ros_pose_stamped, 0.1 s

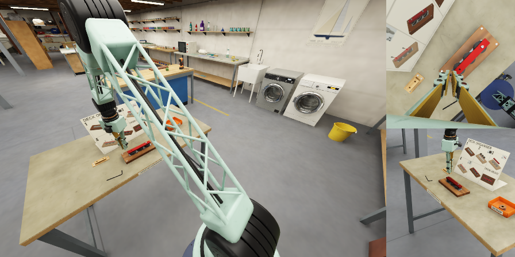R 858 82 106, 0 0 -100, -82 -57 0, 8. Base. Camera 44 152 769, 59 -53 -61, -67 -74 0
pose: {position: {x: 0.8578, y: 0.0824, z: 0.1058}, orientation: {x: -0.887, y: 0.462, z: -0.001, w: 0.002}}
gripper: {position: 0.0076}
base: {forward: 0.0000, left: 0.0000, turn_left: 0.000}

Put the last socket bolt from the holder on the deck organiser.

pose: {position: {x: 0.8468, y: 0.0628, z: 0.1058}, orientation: {x: -0.947, y: 0.322, z: 0.001, w: -0.003}}
gripper: {position: 0.0000}
base: {forward: 0.0000, left: 0.0001, turn_left: 0.000}
